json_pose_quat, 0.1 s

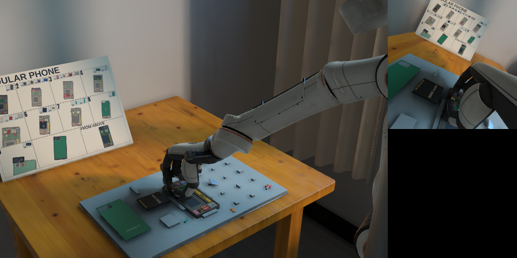R 522 300 768, 7 24 -97, 97 19 12, 0, tips 24 51 155, 26 82 157, 9 64 89, -14 60 79, -31 60 72. Camera -494 671 1511, 82 -35 -45, -39 -92 0
{"arm": {"position": [0.522, 0.300, 0.768], "rotation": [0.047, -0.626, -0.770, -0.116], "gripper": 0.000, "thumb": [0.024, 0.051, 0.155], "index": [0.026, 0.082, 0.157], "middle": [0.009, 0.064, 0.089], "ring": [-0.014, 0.060, 0.079], "little": [-0.031, 0.060, 0.072]}}

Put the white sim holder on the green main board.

{"arm": {"position": [0.521, 0.297, 0.767], "rotation": [0.043, -0.626, -0.771, -0.111], "thumb": [0.025, 0.056, 0.152], "index": [0.026, 0.077, 0.154], "ring": [-0.015, 0.061, 0.079]}}
